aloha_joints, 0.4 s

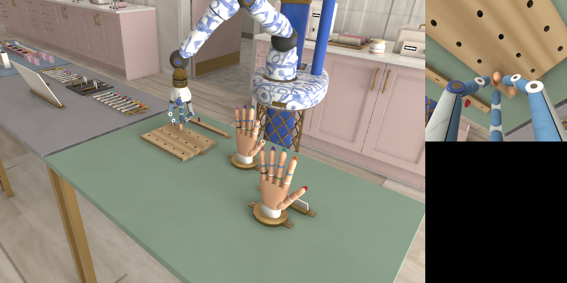R joints 23 51 -29 100 37 39 26, 408 -332 56, 1 0 -100, -13 -99 0, 26, tips 0 -21 146, 19 11 146, -18 10 146. Torso joints 593. Base. Camera 1477 210 622, -82 -31 -49, -36 93 2
[0.394, 0.887, -0.500, 1.742, 0.647, 0.677, 0.449, 0.18, 0.000, -0.021, 0.146, 0.019, 0.011, 0.146, -0.018, 0.010, 0.146, 0.593, 0.000, 0.000, 0.000]

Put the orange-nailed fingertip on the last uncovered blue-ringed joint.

[0.359, 0.908, -0.549, 1.725, 0.687, 0.709, 0.629, 0.18, 0.000, -0.020, 0.146, 0.019, 0.011, 0.146, -0.018, 0.010, 0.146, 0.593, 0.000, 0.000, 0.000]
